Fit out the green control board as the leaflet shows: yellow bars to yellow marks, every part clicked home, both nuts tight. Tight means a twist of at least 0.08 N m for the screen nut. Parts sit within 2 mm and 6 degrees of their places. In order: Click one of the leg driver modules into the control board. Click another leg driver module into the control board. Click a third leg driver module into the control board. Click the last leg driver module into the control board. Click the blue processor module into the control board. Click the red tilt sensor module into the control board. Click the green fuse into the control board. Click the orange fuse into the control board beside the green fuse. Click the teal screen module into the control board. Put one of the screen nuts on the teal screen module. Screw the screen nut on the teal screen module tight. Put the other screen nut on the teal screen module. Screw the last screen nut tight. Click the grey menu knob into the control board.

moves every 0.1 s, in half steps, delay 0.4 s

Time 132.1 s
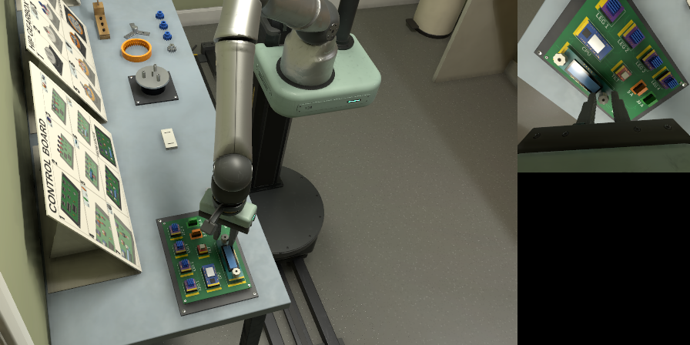C549 R508762422500600500406500535025e508651496

hold
R499500502500508500494
R499500502500550500500
R499500502500594500500
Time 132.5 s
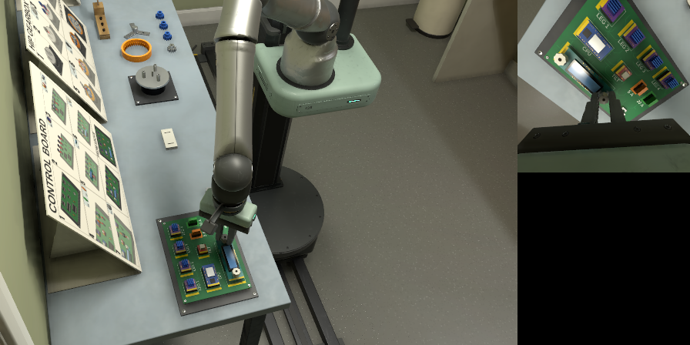C549 R508762422500600500406500535016e508651496

R500500500500614500500
R500500500502616501500
R500500500502616501500
R499500502500616500500
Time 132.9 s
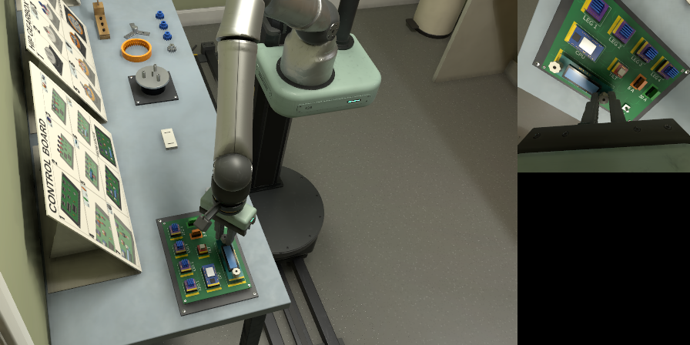C549 R508762422500600500426500567016e512649495

R500500500500616500500
R500500500502616501500
R500500500502616501500
R500500500500616500500
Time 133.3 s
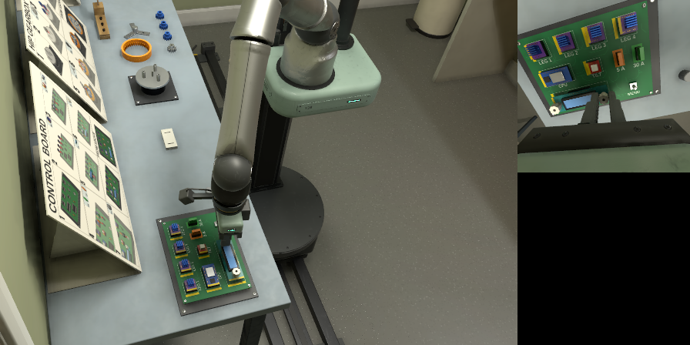C549 R508762422500600500517500598016e520647492

R500500500500616500500
R498500499502616501500
R498500499500616500500
R498500499500616500500
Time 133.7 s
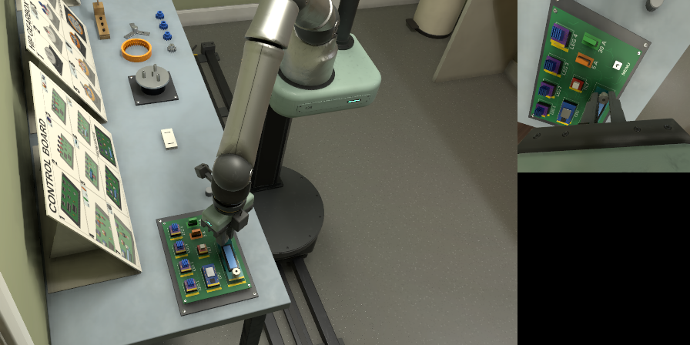C549 R508762422500600500582500557016e529645489

R498500499500616500500
R498500499500616500500
R498500499500616500500
R498500499502616501500
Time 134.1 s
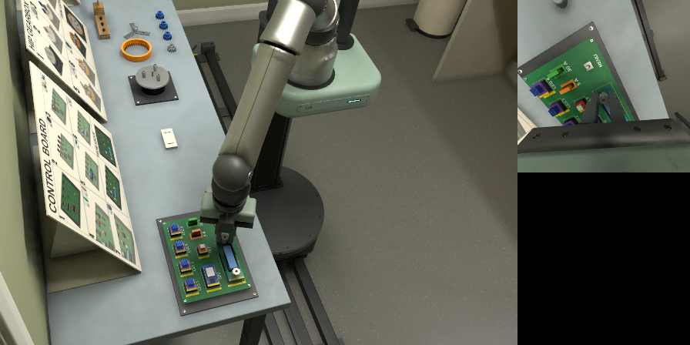C549 R508762422500600500596500472016e537646485

R498500499502616501500
R497500501500616500500
R497500501499616502500
R497500501501616503500
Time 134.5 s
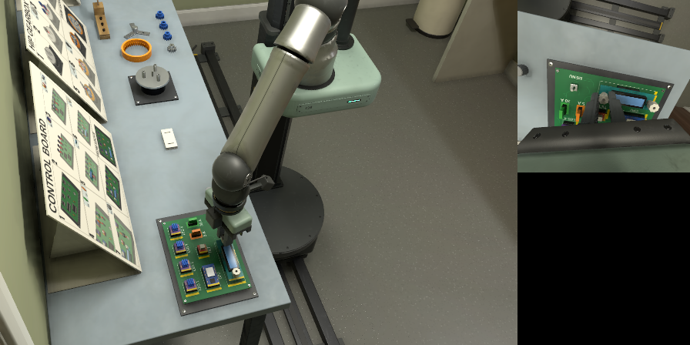C549 R508762422500600500527500404016e546647482

R497500501502616501500
R497500501500616500500
R497500501502616501500
R497500501502616501500
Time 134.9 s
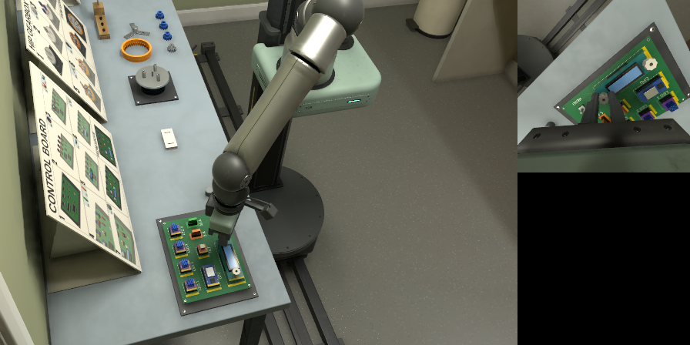C549 R508762422500600500451500413016e554650479

R497500501502616501500
R497500501501608503500
R497500501501568503500
hold
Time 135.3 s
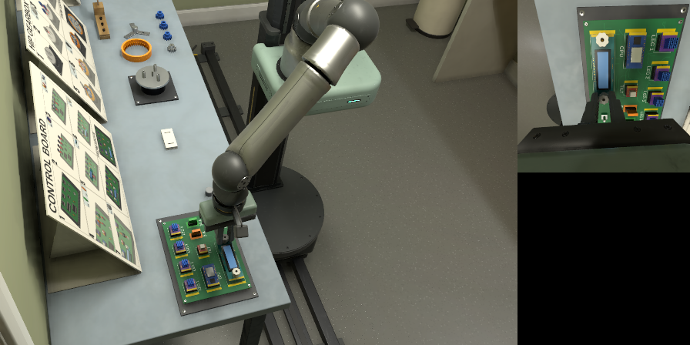C549 R508762422501600500401501484016e562655476

R499500502500502500500
hold
R499500502500500500515
R499500502500500500509
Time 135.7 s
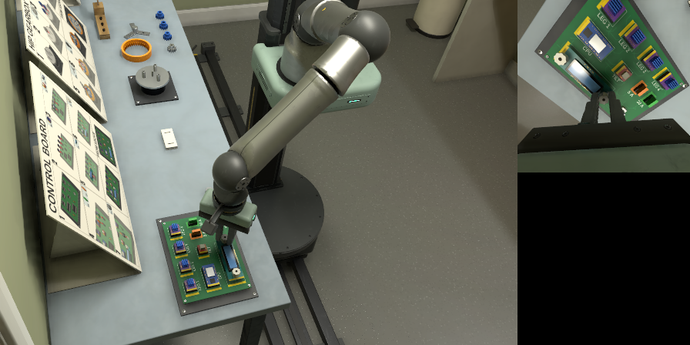C549 R508762422500600500407500535016e566658474

R500500500
hold
R500500500500490500500
R500500500500450500500
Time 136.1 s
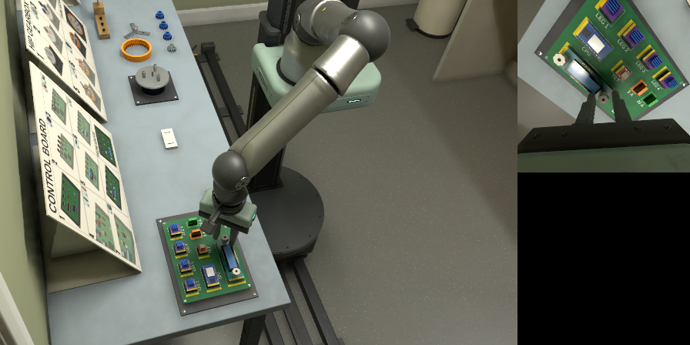C549 R508762422500600500407500536025e566658474

R500500500500406500500
R500500500500386500500
R500500500500384500500
R500500500500384500500
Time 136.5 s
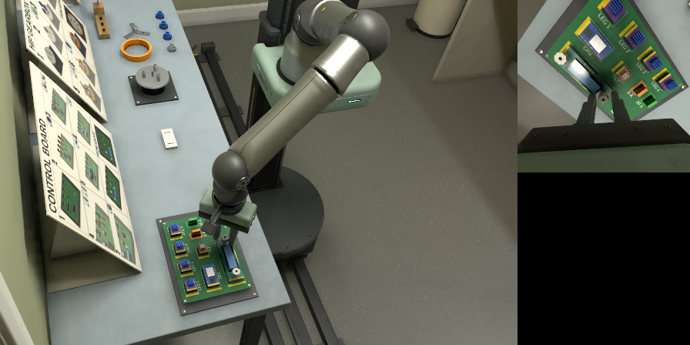C549 R508762422500600500402500520025e565657475

R500500500500384500500
R500500500500384500500
R500500500500384500500
R500498500500384500500
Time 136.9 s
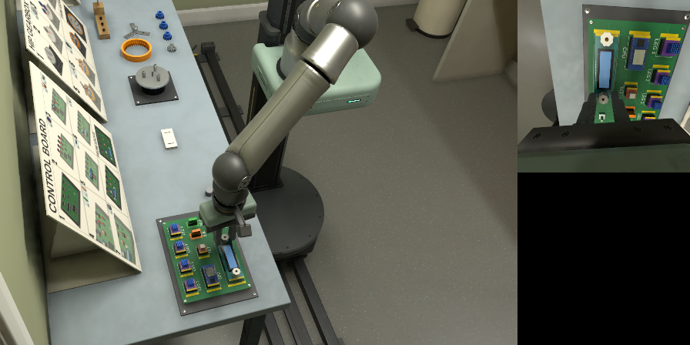C549 R508762422500600500423500436025e557652478

R500500500500384500500
R500500500501384498500
R500500500501384498500
R500500500500384500500
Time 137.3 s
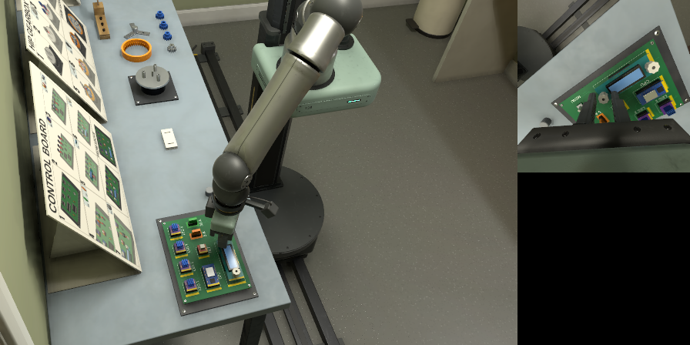C549 R508762422500600500502500400025e549648481

R500500500500384500500
R500500500500384500500
R500500500500384500500
R500500500500384500500
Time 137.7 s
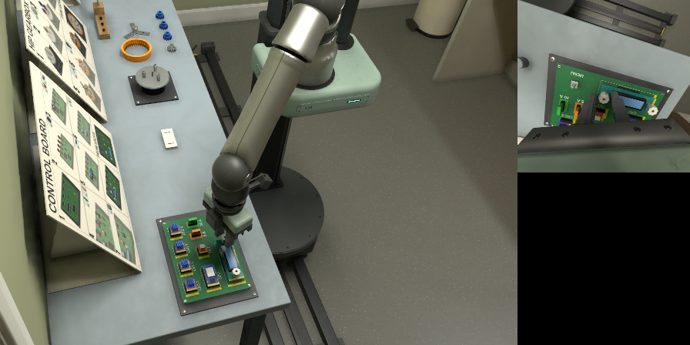C549 R508762422500600500579500439025e541646484

R500500500500384500500
R500500500501386498500
R500500500501384498500
R499500502500384500500
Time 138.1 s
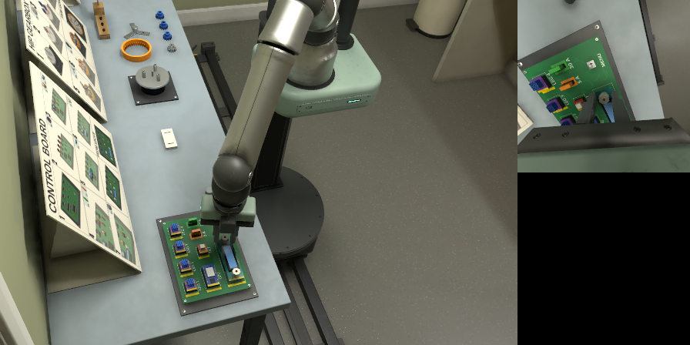C549 R508762422500600500594500535025e532645487

R500500500498384499500
R500500500498384499500
R500500500500384500500
R502500501500384500500
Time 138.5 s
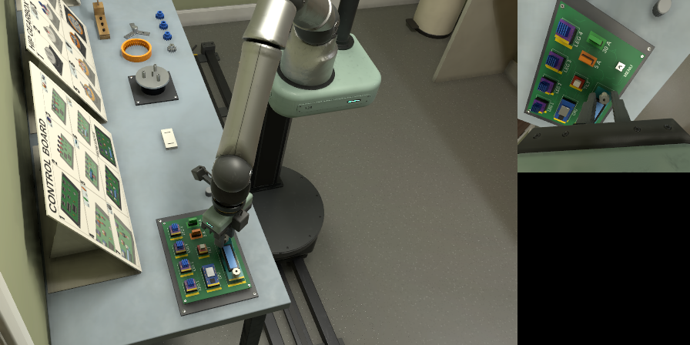C549 R508762422500600500542500591025e524646490

R500500500500384500500
R500500500500384500500
R500500500500392500500
R498500499500434500500
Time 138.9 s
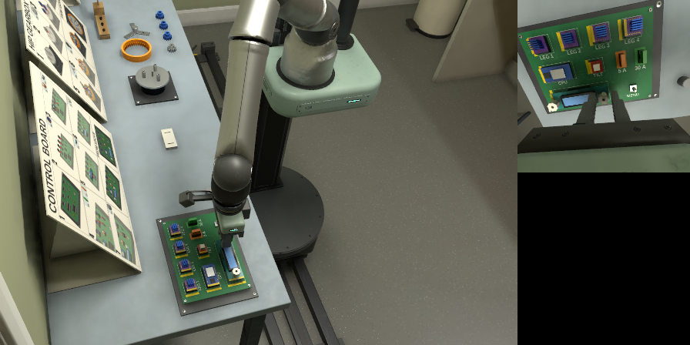C549 R508762422500600500455500589025e515648494

hold
R502502501500498500500
hold
R500500500500500500485
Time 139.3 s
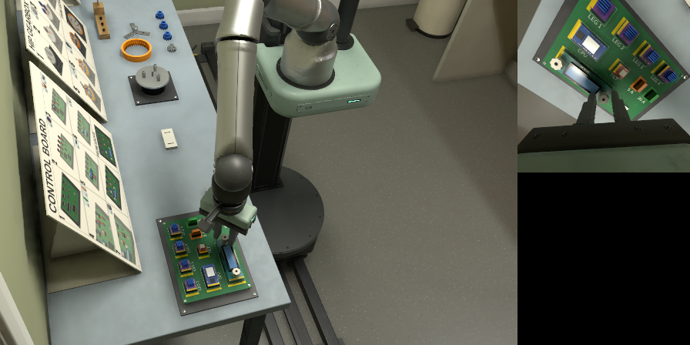C549 R508762422500600500407500536025e509651496

hold
hold
hold
R498500499500508500500
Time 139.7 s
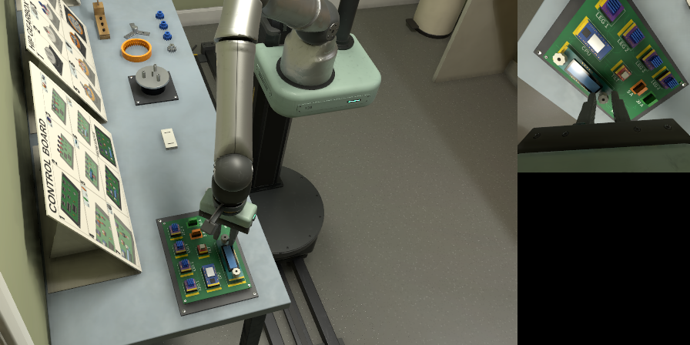C549 R508762422500600500406500535016e509651496

R498500499500550500500
R500500500500594500500
R500500500500614500500
R498500499500616500500
R498500499500616500500
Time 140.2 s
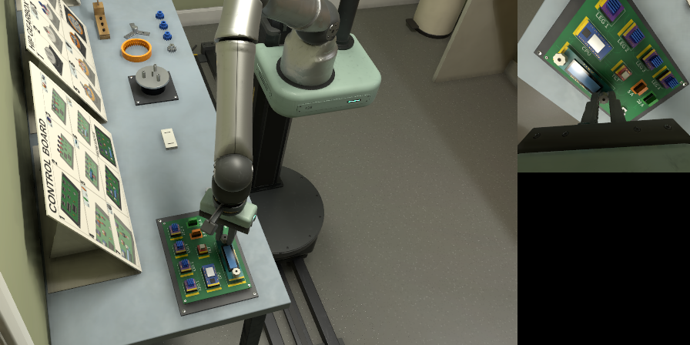C549 R508762422500600500409500542016e510650495

R498500499500618500500
R498500499502616501500
R497500501502616501500
R497500501501616503500
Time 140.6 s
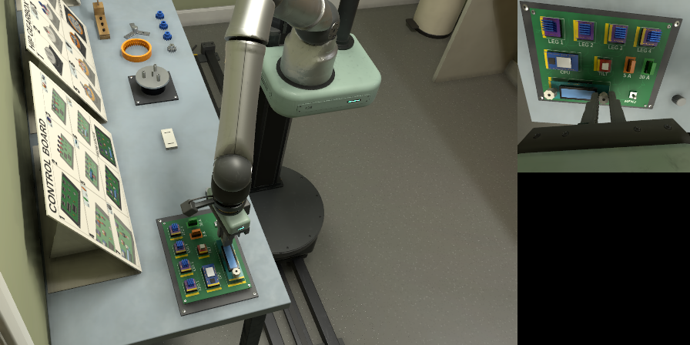C549 R508762422501600500473500596016e518647493

R497500501501616503500
R500500500502616501500
R498500499500616500500
R497500501500616500500
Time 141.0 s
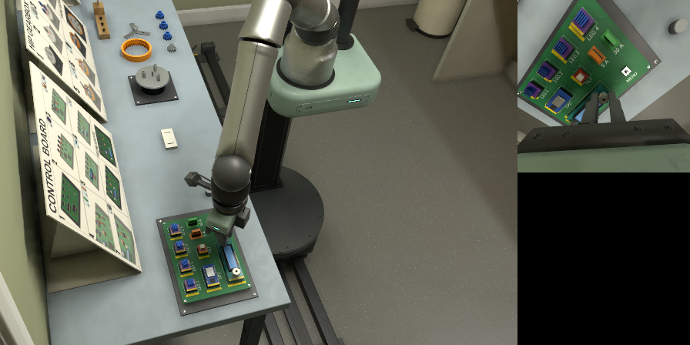C549 R508762422501600500559500581016e527646489

R497500501502616501500
R499500502502616501500
R500500500500616500500
R498500499500616500500
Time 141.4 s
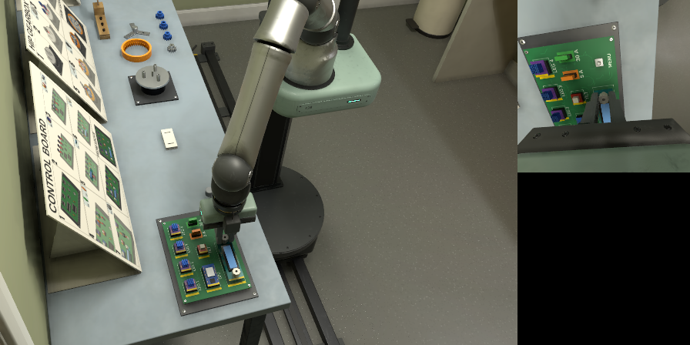C549 R508762422500600500600500505016e535645486

R497500501502616501500
R497500501502616501500
R497500501502616501500
R497500501502616501500
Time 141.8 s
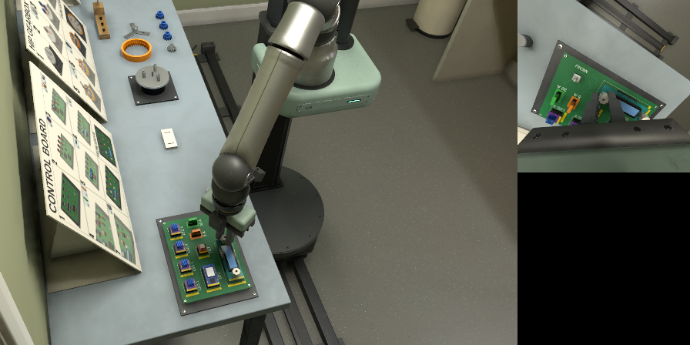C549 R508762422500600500566500425016e544647483

R498498499501618503500
R497498501501616503500
R497498501499616502500
R497498501500616500500
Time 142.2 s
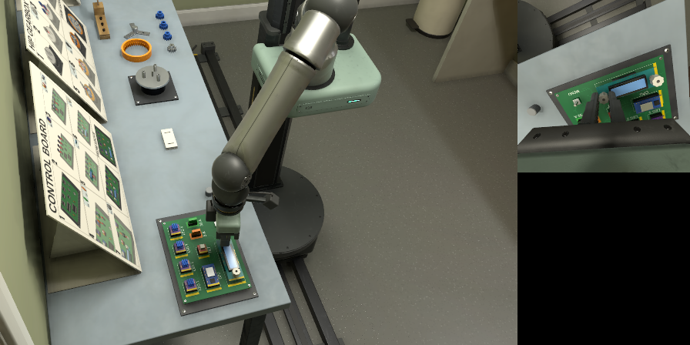C549 R508762422501600500483500402016e552649480

R498498499502616501500
R498498499502616501500
R498498499501608503500
R497498501499566502500
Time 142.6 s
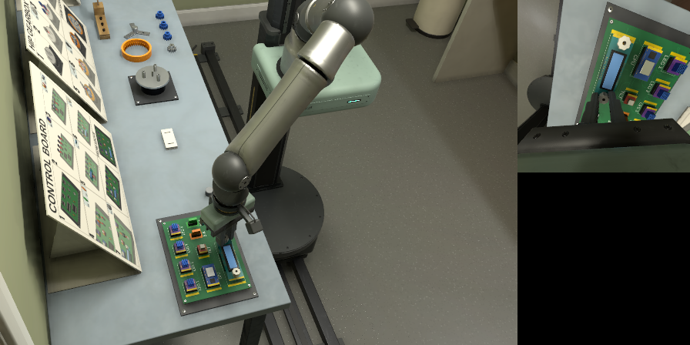C549 R508762422501600500412500452016e560653477

R497498501500522500500
hold
hold
R498498499499500502515
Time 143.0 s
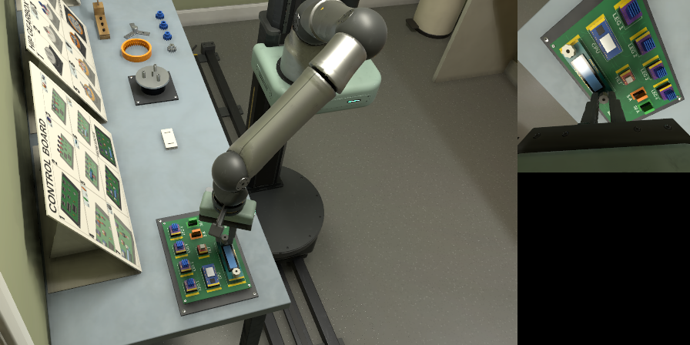C549 R508762422500600500405500531016e566658474

R498498499499500502509
hold
hold
R501502503503490499500
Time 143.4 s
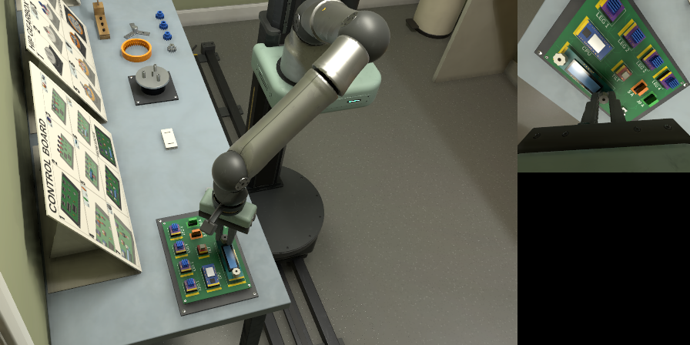C549 R508762422500600499407500536031e566658474

R501502503503450499500
R500502500500406500500
R500500500498386499500
R500498500500384500500
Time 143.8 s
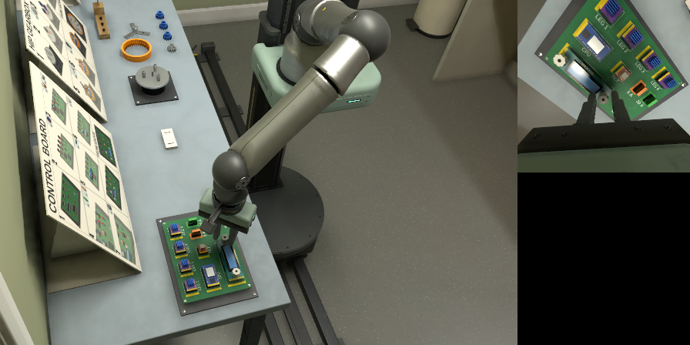C549 R508762422500600500406500533025e566658474

R500498500500384500500
R500500500500384500500
R500500500500384500500
R500500500501384498500
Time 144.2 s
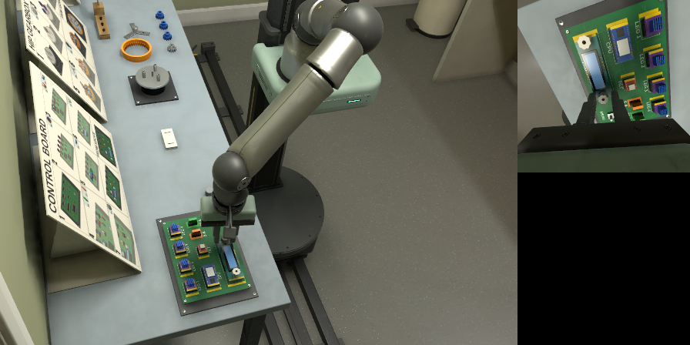C549 R508762422500600500406500466025e559653477

R500500500501384498500
R500500500500384500500
R500500500498382499500
R500498500500382500500
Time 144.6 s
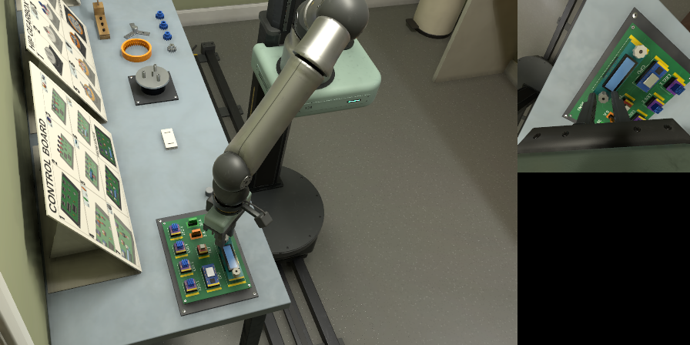C549 R508762422500600500479500402025e551649480

R500500500500384500500
R503500499501384498500
R497500501500384500500
R499500502500384500500
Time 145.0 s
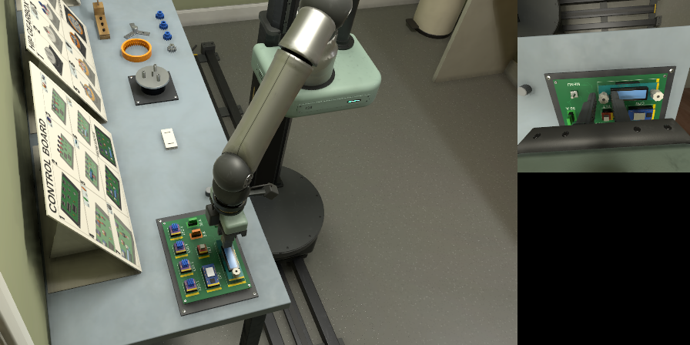C549 R508762422500600500555500416025e543646483

R502500501500386500500
R500500500500386500500
R500500500500384500500
R500500500500384500500
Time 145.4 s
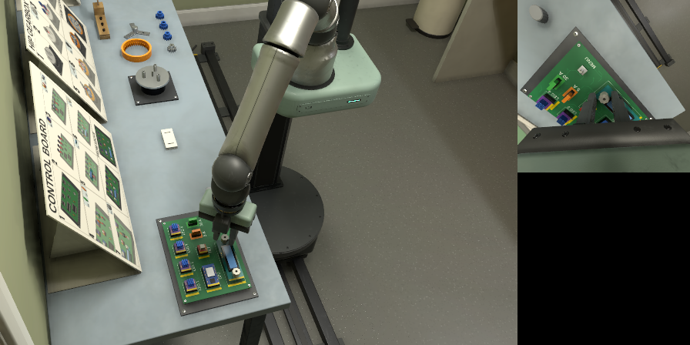C549 R508762422500600500600500491025e534645487

R500500500500384500500
R500500500500384500500
R500500500501384498500
R500500500501384498500
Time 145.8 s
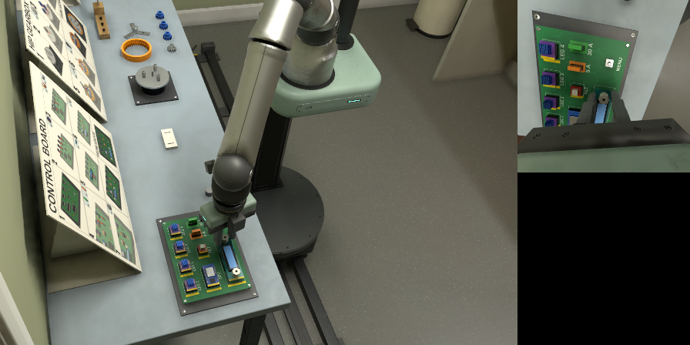C549 R508762422500600500561500579025e526646490

R500502500500384500500
R500500500498384499500
R500500500498384499500
R500500500500392500500
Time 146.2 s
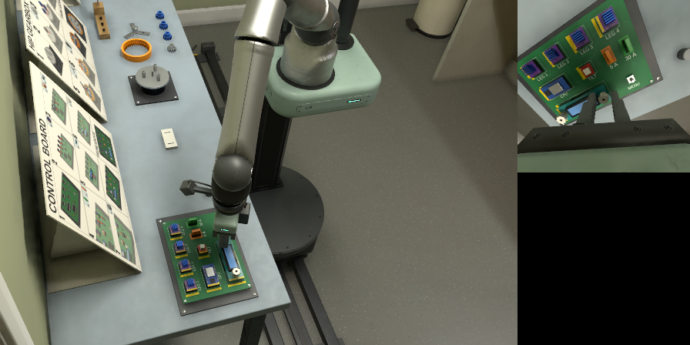C549 R508762422500600501487500599025e517648493

R500500500500434500500
hold
R500500500500498500500
hold
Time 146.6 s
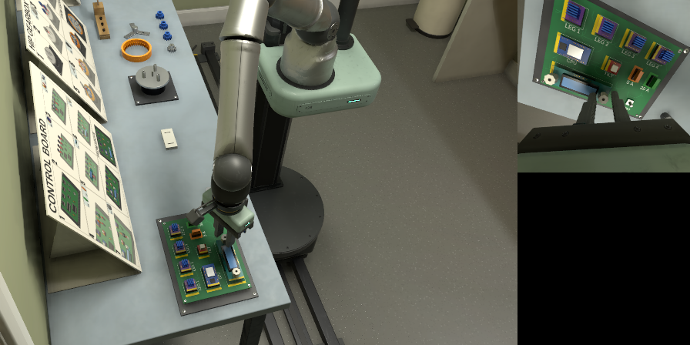C549 R508762423500600500415500553025e509651496

R500500500500500500485
hold
hold
hold
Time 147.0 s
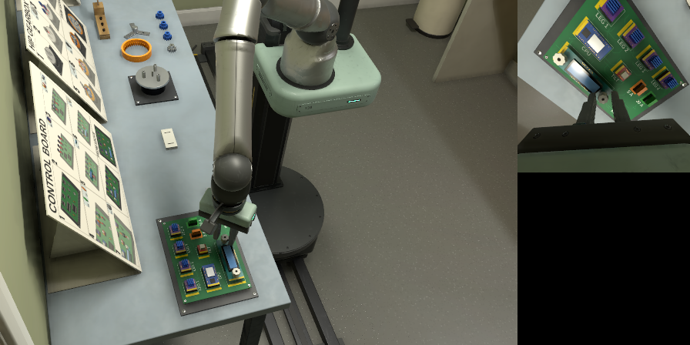C549 R508762422500600500406500535025e508651496

hold
hold
R500500500500508500500
R500500500500548500500
R500500500500590500500
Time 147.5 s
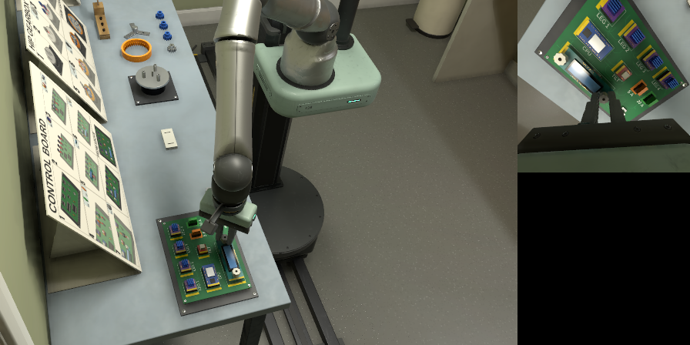C549 R508762422500600500406500535016e508651496

R500500500500608500500
R500500500500612500500
R500500500502612501500
R500500500502610501500
